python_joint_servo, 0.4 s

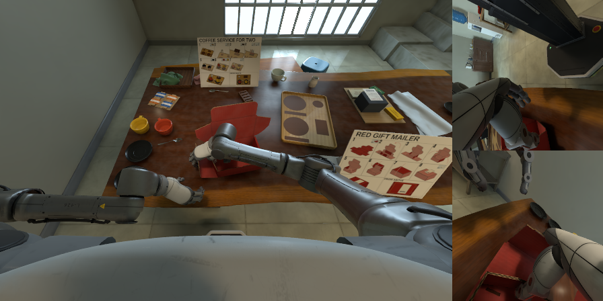R joints 39 17 -65 95 52 -60 -26, 501 103 53, 9 -3 -100, -11 99 -4, 72, tips 11 7 135, 25 95 136, 7 95 135, -11 98 132. L joints 26 67 -84 144 18 -43 -47, 351 148 132, 62 -14 -77, 55 78 29, 64, tips 12 -11 134, 25 -91 135, 7 -91 135, -11 -92 131. Torso joints 822. Base. Head 0 57. Camera 124 2 756, 54 0 -84, 0 -100 0
right.servo_j([0.677, 0.293, -1.128, 1.659, 0.900, -1.039, -0.456])
right.gripper.move(0.072)
right.move_thumb(0.011, 0.007, 0.135)
right.move_index(0.025, 0.095, 0.136)
right.move_middle(0.007, 0.095, 0.135)
right.move_ring(-0.011, 0.098, 0.132)
left.servo_j([0.458, 1.167, -1.466, 2.511, 0.319, -0.743, -0.813])
left.gripper.move(0.064)
left.move_thumb(0.012, -0.011, 0.134)
left.move_index(0.025, -0.091, 0.135)
left.move_middle(0.007, -0.091, 0.135)
left.move_ring(-0.011, -0.092, 0.131)
torso.move(0.822)
base.move(0.000, 0.000, 0.000)
head.move(0.000, 0.998)

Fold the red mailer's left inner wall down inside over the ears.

right.servo_j([0.674, 0.312, -1.124, 1.673, 0.908, -1.041, -0.462])
right.gripper.move(0.081)
right.move_thumb(0.010, 0.003, 0.134)
right.move_index(0.025, 0.099, 0.135)
right.move_middle(0.007, 0.101, 0.136)
right.move_ring(-0.011, 0.100, 0.132)
left.move_thumb(0.012, -0.012, 0.134)
left.move_middle(0.007, -0.091, 0.136)
head.move(0.002, 0.997)
